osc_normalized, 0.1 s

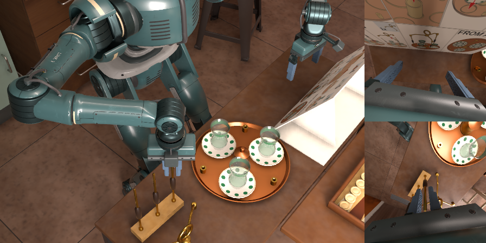R 432 -272 172, 0 0 -100, 65 76 0, 18. L 378 302 131, -1 1 -100, 0 -100 -1, 110. Base. Camera 937 -657 1119, -49 41 -77, 64 76 -1

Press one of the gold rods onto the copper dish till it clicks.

[0.000, -0.001, -0.004, 0.000, 0.000, 0.000, 1.00, 0.000, 0.000, 0.000, 0.000, 0.000, 0.000, -1.00, 0.000, 0.000, 0.000]
